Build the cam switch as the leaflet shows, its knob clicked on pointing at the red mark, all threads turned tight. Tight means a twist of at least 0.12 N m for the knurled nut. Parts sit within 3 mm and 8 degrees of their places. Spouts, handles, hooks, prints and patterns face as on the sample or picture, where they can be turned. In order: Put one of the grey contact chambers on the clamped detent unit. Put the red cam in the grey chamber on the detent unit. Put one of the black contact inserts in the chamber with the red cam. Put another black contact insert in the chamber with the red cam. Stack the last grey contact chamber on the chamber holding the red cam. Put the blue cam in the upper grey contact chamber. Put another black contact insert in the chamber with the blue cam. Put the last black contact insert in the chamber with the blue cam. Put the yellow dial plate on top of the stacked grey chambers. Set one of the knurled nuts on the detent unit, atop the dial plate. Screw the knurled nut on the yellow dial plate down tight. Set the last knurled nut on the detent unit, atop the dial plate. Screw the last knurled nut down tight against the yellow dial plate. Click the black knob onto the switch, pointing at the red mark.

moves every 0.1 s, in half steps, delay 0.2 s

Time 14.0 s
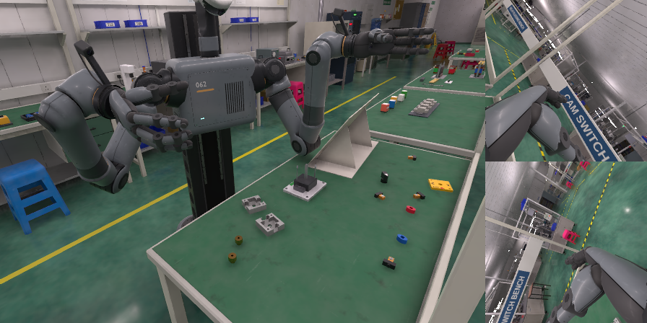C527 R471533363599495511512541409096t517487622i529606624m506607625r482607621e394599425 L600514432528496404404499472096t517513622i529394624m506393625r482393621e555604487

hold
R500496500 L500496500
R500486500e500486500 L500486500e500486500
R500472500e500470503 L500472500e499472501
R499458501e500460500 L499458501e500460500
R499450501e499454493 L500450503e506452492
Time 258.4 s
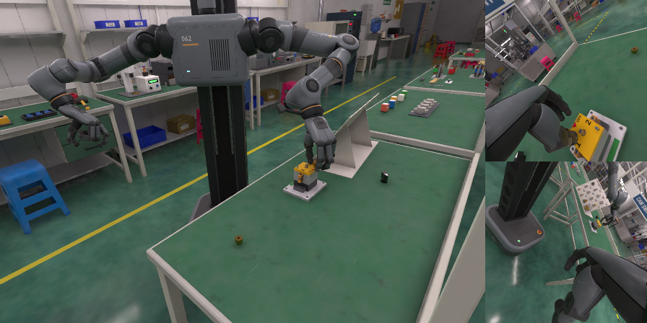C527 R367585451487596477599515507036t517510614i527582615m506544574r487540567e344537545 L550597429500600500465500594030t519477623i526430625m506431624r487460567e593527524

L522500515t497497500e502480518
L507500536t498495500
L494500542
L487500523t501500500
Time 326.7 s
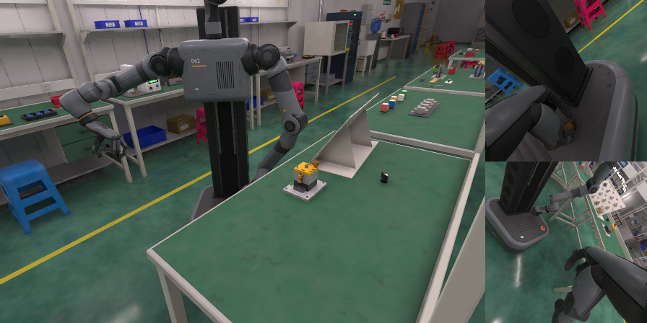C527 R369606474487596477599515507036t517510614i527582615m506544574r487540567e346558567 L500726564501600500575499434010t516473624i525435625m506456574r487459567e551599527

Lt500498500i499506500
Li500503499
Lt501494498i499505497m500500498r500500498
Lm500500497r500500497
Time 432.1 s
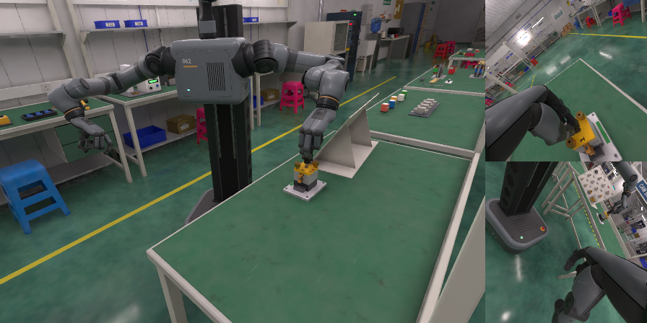C527 R353604479483596479598515490036t517510614i527582615m506544574r487540567e346557575 L544590432496600496561505579006t516466624i524443626m506442624r486457556e588545538

L499508497e502492496
L500510500
L500512500
L500514500
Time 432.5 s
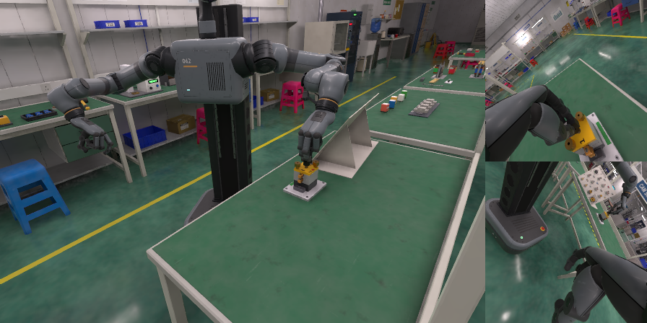C527 R353604479483596479598515490036t517510614i527582615m506544574r487540567e346557575 L544591432496600496562505578006t516466624i524443626m506442624r486457556e588544537

L500512500
L500508500
L500500500
hold
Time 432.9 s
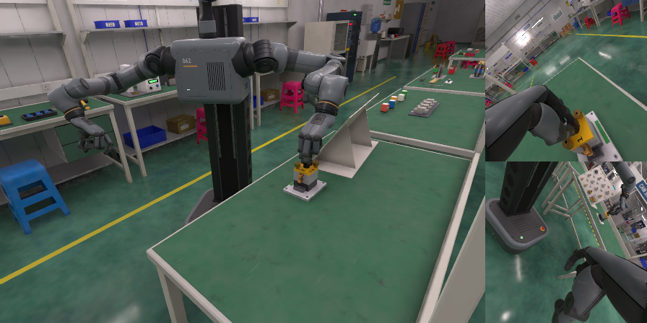C527 R353604479483596479598515490036t517510614i527582615m506544574r487540567e346557575 L544594432496600496562505578006t516466624i524443626m506443624r486457556e588544537

hold
hold
hold
hold
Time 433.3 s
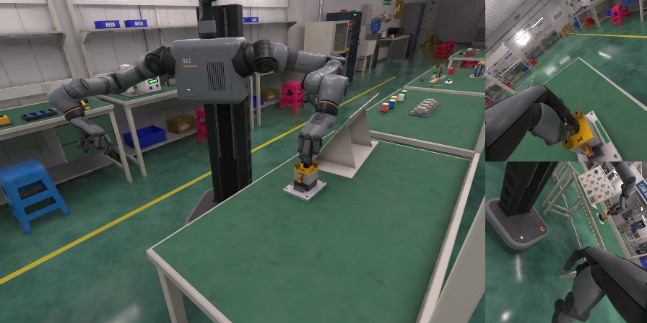C527 R353604479483596479598515490036t517510614i527582615m506544574r487540567e346557575 L544593432496600496562505578006t517466624i524443626m506443624r486457556e588544537

Lt506470487i498519492m500512494
L500500500t507460479i498524488m500517490
Lm500518490
Lt508459478i498525488
hold
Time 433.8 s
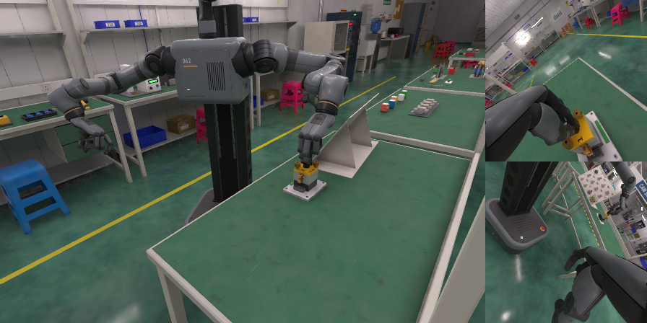C527 R353604479483596479598515490036t517510614i527582615m506544574r487540567e346557575 L544593432496600497562505578006t517465624i524443626m506443624r486457556e588544537

hold
L500502500
L500506500
L500510500
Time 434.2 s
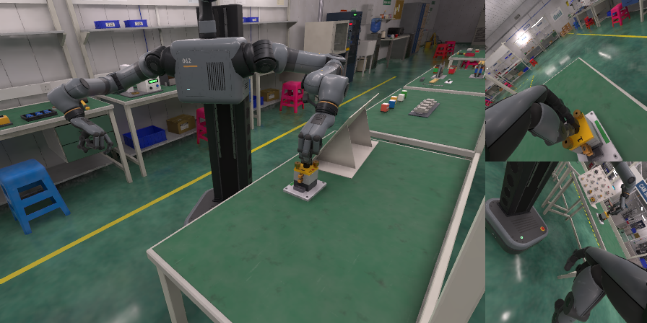C527 R353604479483596479598515490036t517510614i527582615m506544574r487540567e346557575 L544593432496600496562505578005t516465624i524443626m506443624r486457556e588544537

L500516500
L500520500
L500524500
L500528500t506460479i498524489m500519490
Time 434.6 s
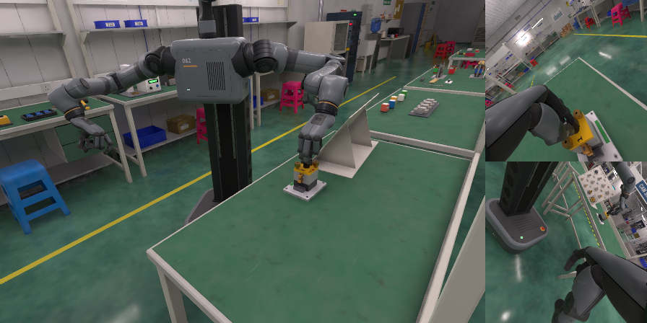C527 R353604480483596479598515490036t517510614i527582615m506544574r487540567e346557575 L544594432496600496562506578005t516465624i524443626m506443624r486457556e588544537

L500532500
L500536500
L501540498
L503546499
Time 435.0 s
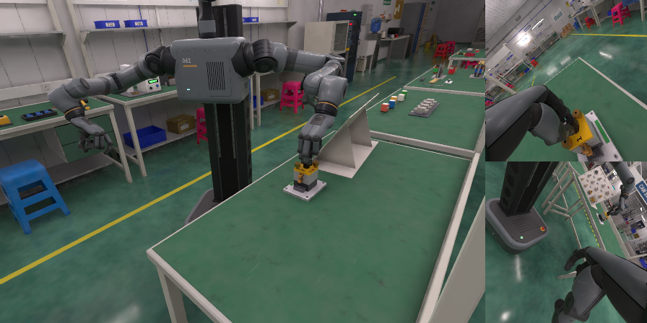C527 R353604480483596479598515490036t517510614i527582615m506544574r487540567e346557575 L544594432496600495562506578005t516465623i524443626m506443624r486457556e588545537

L502504495502500501500
L502502496504500502500
hold
hold
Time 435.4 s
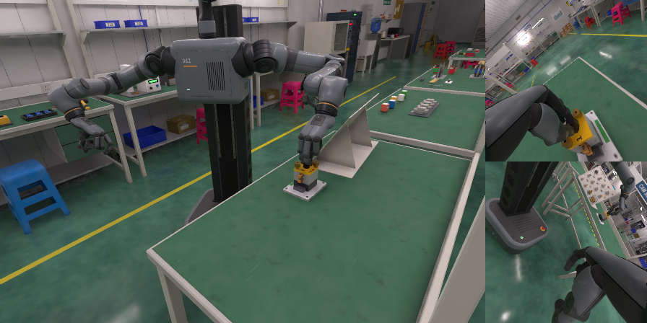C527 R353604480483596479598515490036t517510614i527582615m506544574r487540567e346557575 L544594432497600495562506578005t515465624i524444626m506443624r486457556e588545537

L499504497
L501504498
R501502498 L500504500
R501502498 L499500502503500499500
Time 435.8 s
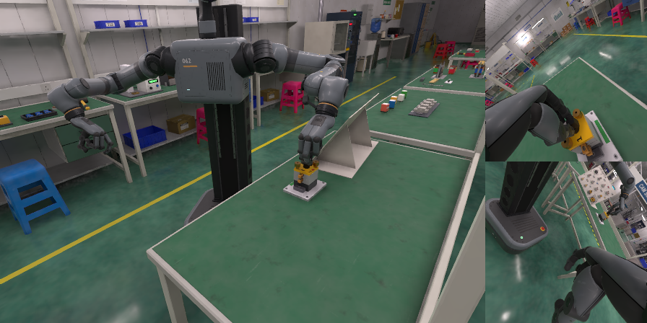C527 R353604480483596479598515490036t517510614i527582615m506544574r487540567e346557575 L544595432496600496562506578005t515466624i524444625m506444624r486457556e588545537

L499498502
L499496502
R500500500 L501494503
hold
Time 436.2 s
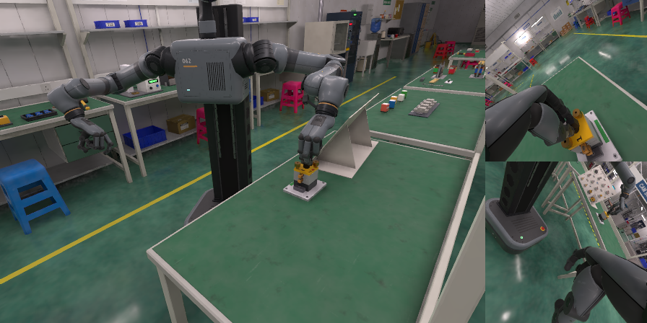C527 R353604479483596479598515490036t517510614i527582615m506544574r487540567e346557575 L544594432496600497562505579005t515466624i524444626m506444624r486457556e588545537

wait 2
L501498503t503478492i499512495m500510495
Lt500501500i500501500m500501500
L501500503i500499500m500499500
L499500502t500502500i500499500m500499500
Lt500501499i500499499m500499499
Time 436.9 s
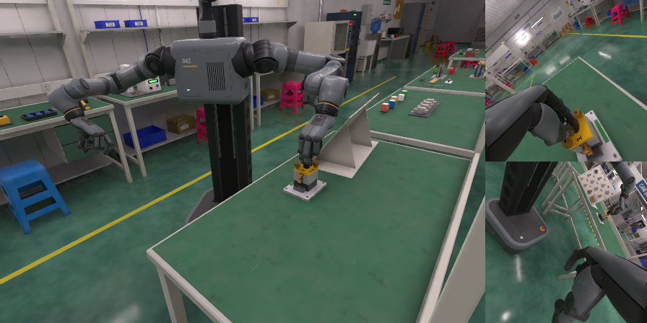C527 R353604479483596479598515490036t517510614i527582615m506544574r487540567e346557575 L544594432496600497562505578006t515466624i524443626m506443624r486457556e588545537

Lt500502499i500498499m500498499
Lt501505499i501491499m500493499r500501504
R499500502 Lt501504500i501492499m500492500r500503506
L498500499500502500500t501502500i500496499r500503507
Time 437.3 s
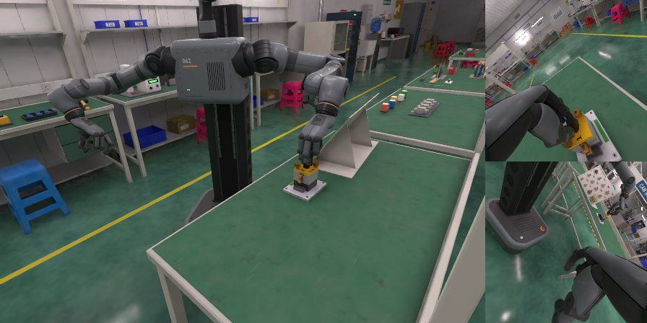C527 R353604479483596479598515490036t517510614i527582615m506544574r487540567e346557575 L544594432496600497562505579011t515468624i525441626m506441624r486457556e588545537

Lm500500501r500501506
L498496499t501499500r500500504
L499476497498500499500r500500503
L502458490495500498500i500501501
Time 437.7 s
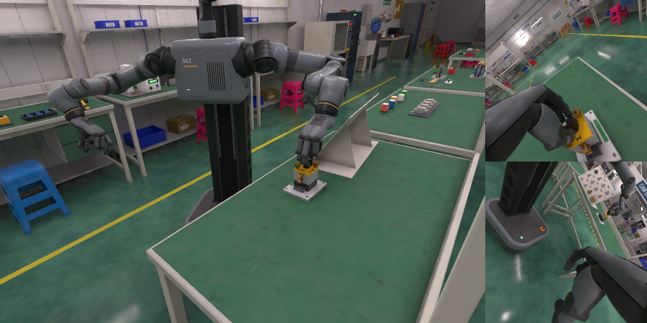C527 R353604479483596479598515490036t517510614i527582615m506544574r487540567e346557575 L544594432496600497562505578021t516472623i525435624m506433624r487460563e588545537

L506454463485504493500
L508460438475510487500i500501500e508484464
L510466425472510485500
L511470428471510487500
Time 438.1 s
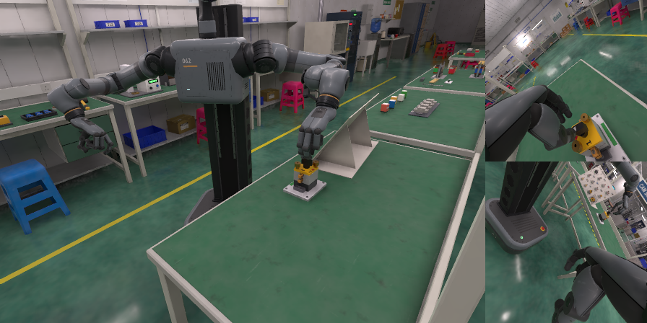C527 R353604479483596479598515490036t517510614i527582615m506544574r487540567e346557575 L544588430498600494563506578019t517471623i525435625m506436625r487460566e589545535

L507476446476508489500
L507484466484504493500
L505494485491502496500
L500498496
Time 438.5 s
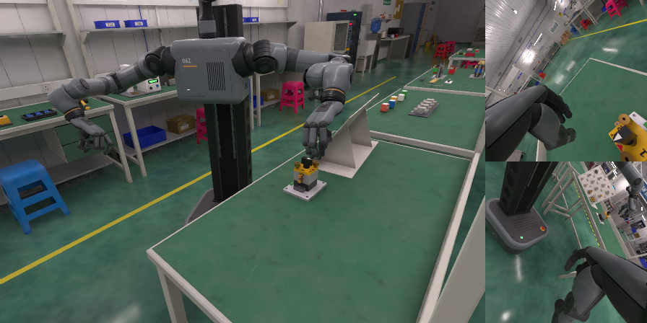C527 R353604479483596479598515490036t517510614i527582615m506544574r487540567e346557575 L546581414506596473570515570019t517471623i525436624m506436625r487460566e590542526

L500500500
hold
hold
hold
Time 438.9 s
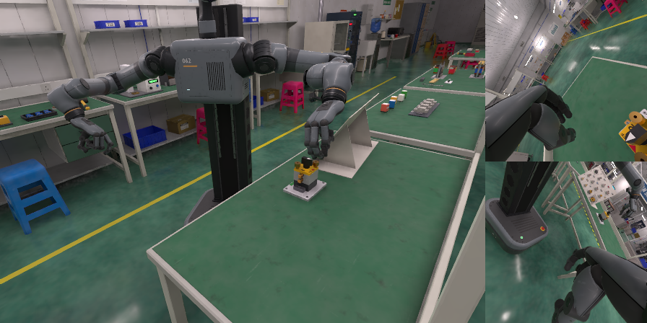C527 R353604479483596479598515490036t517510614i527582615m506544574r487540567e346557575 L547579410509594468571517568019t517471623i525436624m506436625r487460566e590542526

hold
hold
hold
hold
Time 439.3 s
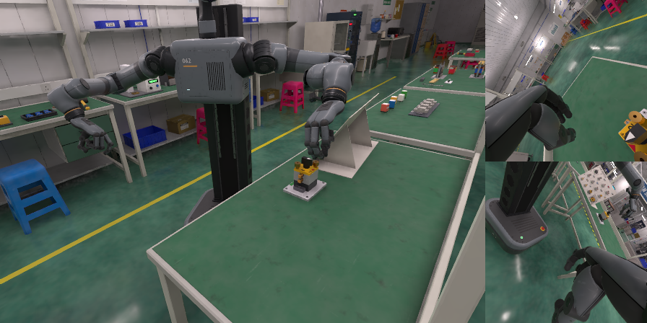C527 R353604479483596479598515490036t517510614i527582615m506544574r487540567e346557575 L547579411509594468571517568019t517471623i525436624m506436625r487460566e590542526

hold
hold
hold
hold
